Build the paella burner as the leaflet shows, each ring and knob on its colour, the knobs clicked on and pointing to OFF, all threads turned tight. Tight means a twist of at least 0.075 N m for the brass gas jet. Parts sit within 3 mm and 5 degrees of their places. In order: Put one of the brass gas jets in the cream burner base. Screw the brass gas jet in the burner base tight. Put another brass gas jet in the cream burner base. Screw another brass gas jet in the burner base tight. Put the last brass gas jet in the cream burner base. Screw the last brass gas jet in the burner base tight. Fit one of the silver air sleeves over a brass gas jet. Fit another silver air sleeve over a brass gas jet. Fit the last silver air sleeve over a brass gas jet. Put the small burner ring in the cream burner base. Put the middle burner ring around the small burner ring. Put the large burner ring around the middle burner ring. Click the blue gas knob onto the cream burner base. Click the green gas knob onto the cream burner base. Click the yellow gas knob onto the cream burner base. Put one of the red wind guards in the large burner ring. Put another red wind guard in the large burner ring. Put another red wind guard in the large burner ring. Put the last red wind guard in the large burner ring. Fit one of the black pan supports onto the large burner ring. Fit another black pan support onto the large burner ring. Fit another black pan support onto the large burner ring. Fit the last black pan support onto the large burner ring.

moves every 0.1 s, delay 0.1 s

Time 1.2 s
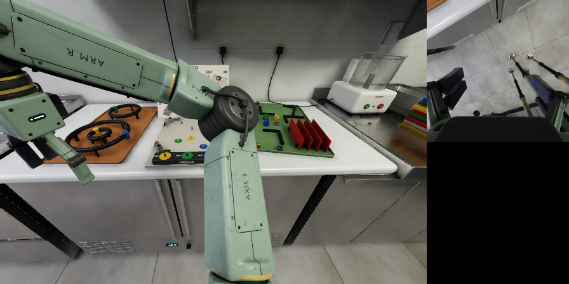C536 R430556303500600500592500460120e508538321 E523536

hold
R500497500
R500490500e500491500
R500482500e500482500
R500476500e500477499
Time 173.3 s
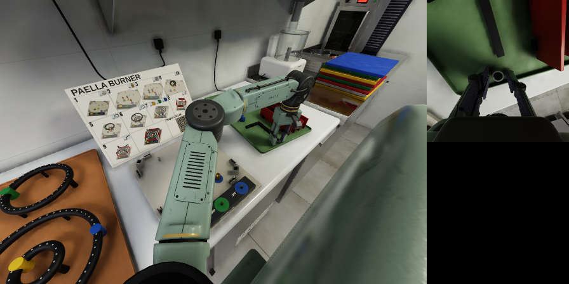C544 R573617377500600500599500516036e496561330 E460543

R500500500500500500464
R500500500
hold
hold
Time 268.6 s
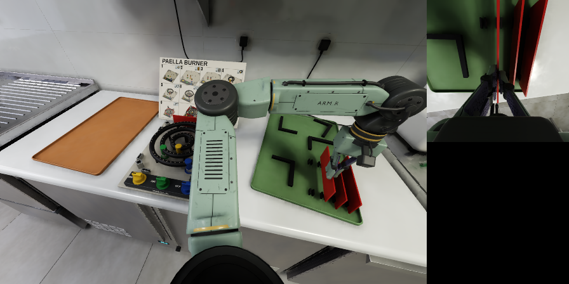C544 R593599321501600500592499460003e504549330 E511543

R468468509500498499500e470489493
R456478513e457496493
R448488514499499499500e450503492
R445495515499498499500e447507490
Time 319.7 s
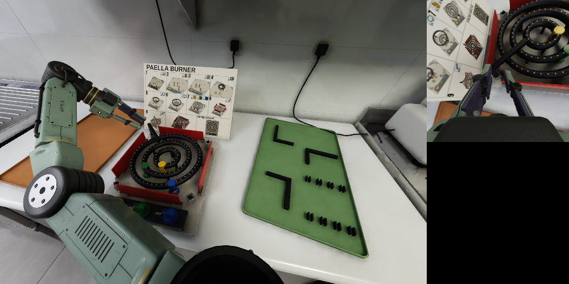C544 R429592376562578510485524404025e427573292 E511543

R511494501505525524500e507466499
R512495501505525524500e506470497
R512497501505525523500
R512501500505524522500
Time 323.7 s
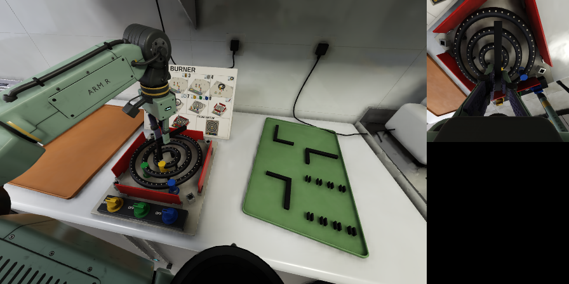C544 R464582340491600501579508439011e424544266 E511543

R517499476499463501500e500499498
R517500476499463501500e501498497
R518500475499463502500e501497497
R518504476499463501500e500499497
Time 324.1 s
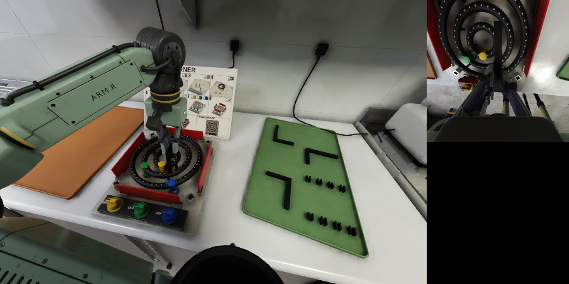C544 R472582329490599495599510490011e423544264 E511543

R517509477499463501500e498501496
R516512478498467500500e498503495
R514513481498472500500e499499493
R510510486499479500500e499500494
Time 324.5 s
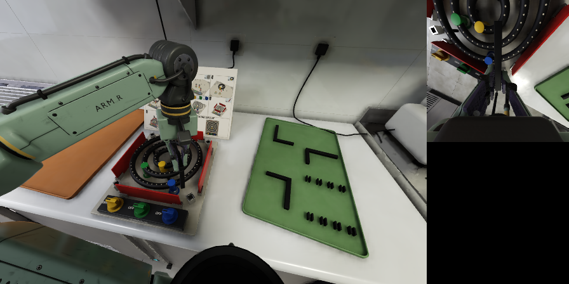C544 R479586319492599489591512539011e423543262 E511543

R506505492499487500500e498502498
Re499503501
R501500499500498500500
hold
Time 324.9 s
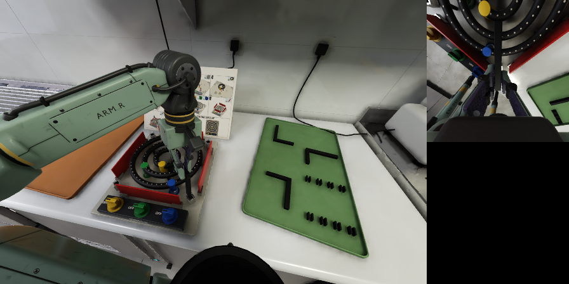C544 R481588316494599486584512554011e423544261 E511543

hold
hold
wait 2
R500507501
R501514501499501499500
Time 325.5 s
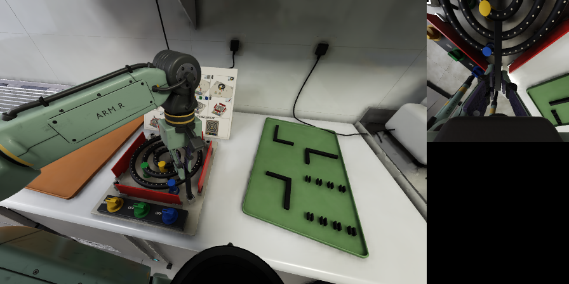C544 R481588316494599487583512554011e423544260 E511543

R501512500
R500506500
R500501501
R501500502
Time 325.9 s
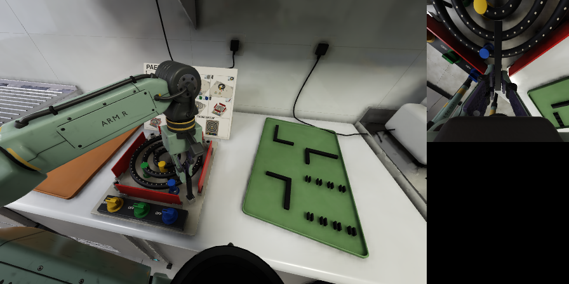C544 R481593316495599486584512553011e422547261 E511543

R501500503
R500500503
R500500501502500500500
R500500498505500499500
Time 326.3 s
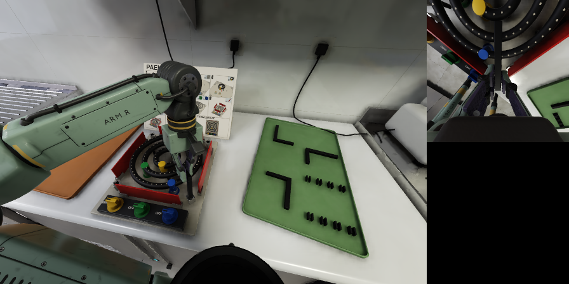C544 R481593317495599485584512553011e422546263 E511543

R499501495508500499500
R499502494510500498500
R498503494509500498500
R499504495507500499500
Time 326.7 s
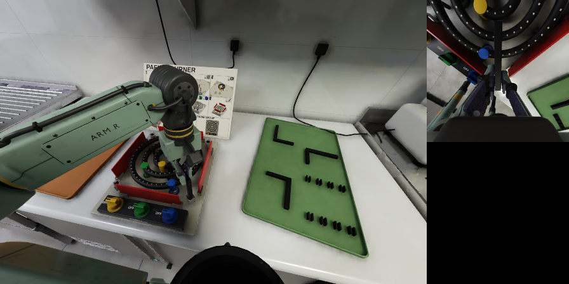C544 R481594315497600496584505554011e420549256 E511543

R499507497505500499500
R499509498503500499500
R499508499
R500506499
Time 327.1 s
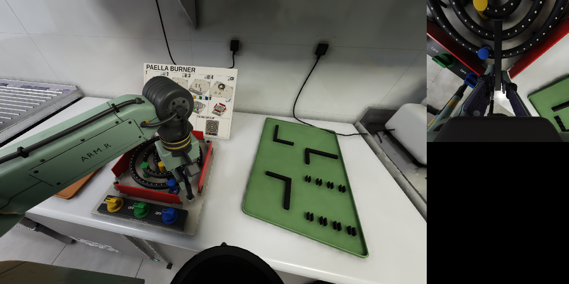C544 R481597313499600502584500554011e418554251 E511543

R500503500
hold
hold
R500500500501500500510
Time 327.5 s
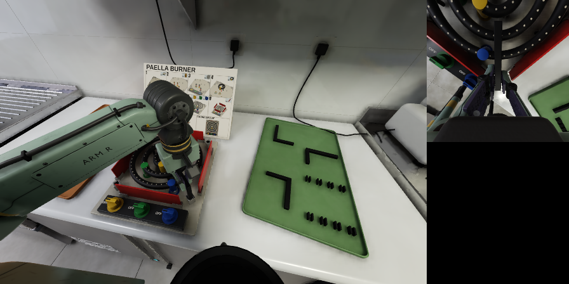C544 R481598313499600502584500554011e417555251 E511543

hold
hold
hold
hold
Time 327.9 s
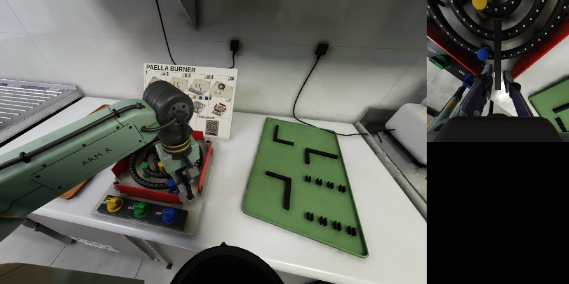C544 R481598313499600503584499554022e417555250 E511543

hold
R500495500
R500490500
R500485500e504489499
R502484500499501500503e504489502
R508486501497506499500e503492511
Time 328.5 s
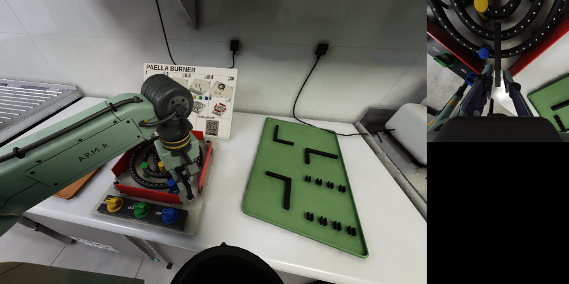C544 R481595313499600503584500554022e418553250 E511543

R516491502495512497500
R527496505490522496500
R537499506486531495500
R544500507483537496500
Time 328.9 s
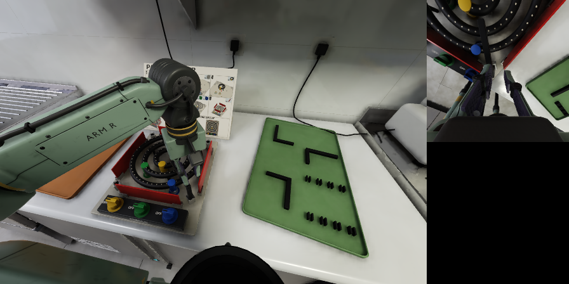C544 R488590314502600495593500537025e420551260 E511543

R548500507482540498500
R550500508484542501500e544497581
R550501509488542502500e553486569
R550500509493543502500e557481556
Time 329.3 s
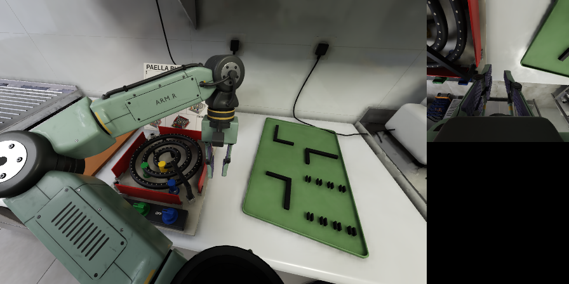C544 R507590317494595470598500481025e433551293 E511543

R549500509497542501500e557489549
R548503509500541500500e556500544
R549508510501541500500e556492533
R550518511501542499500e557497529
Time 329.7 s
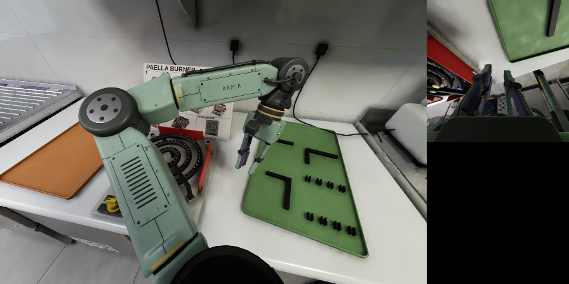C544 R528590321473593474568499427025e458546315 E511543

R550527511501542499500e554506526
R550532511501542499500e552504520
R549530511501540499500e549503515
R546521510501538499500e543507512
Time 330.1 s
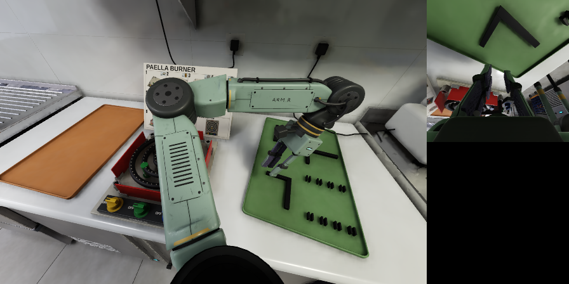C544 R550600325462592494512499401025e483546326 E511543

R538512508501532498500e532509508
R527505506501523498500
R516501504501514498500
R508500503501507499500
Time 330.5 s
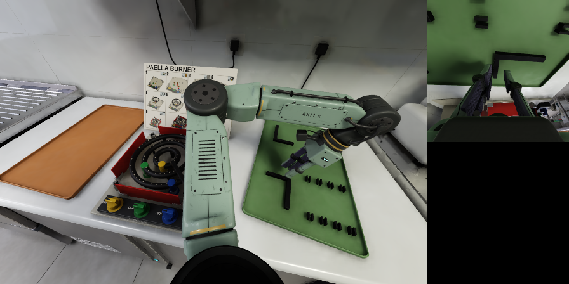C544 R566607328464593512465499406025e498549330 E511543

hold
hold
hold
hold
hold
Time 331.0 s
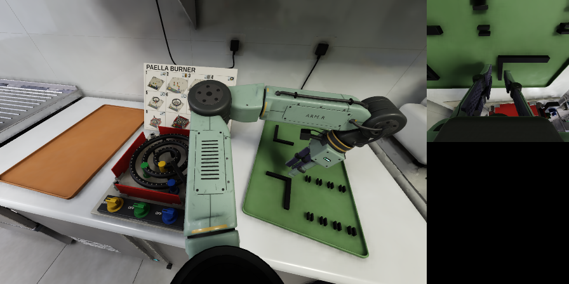C544 R568607329466593515460500408025e500550330 E511543

hold
R498507498
R496514497
R494518499
R493519501
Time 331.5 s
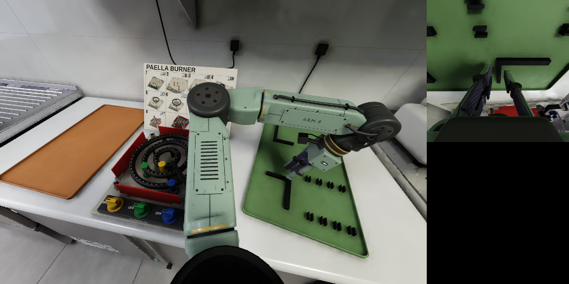C544 R567611328466593515460500408025e499551331 E511543

R495515501
R497509501
hold
hold
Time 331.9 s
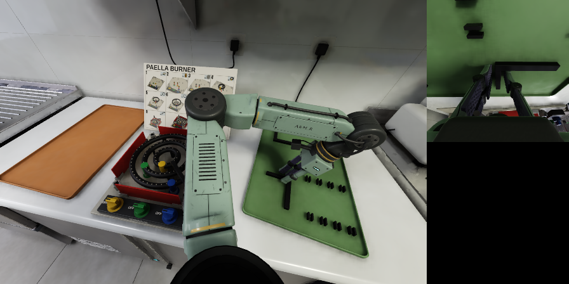C544 R565616329466593515460500408025e497554332 E511543

R500500500499500500475
Re499497499
hold
hold
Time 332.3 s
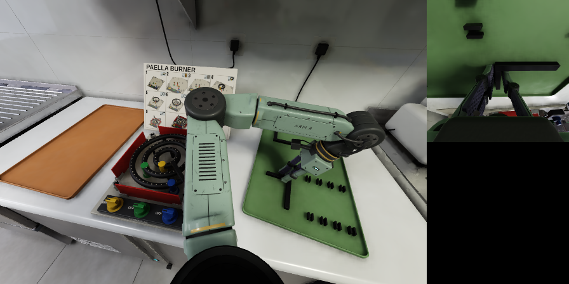C544 R565616329466593514460499408013e497554331 E511543

hold
hold
hold
hold
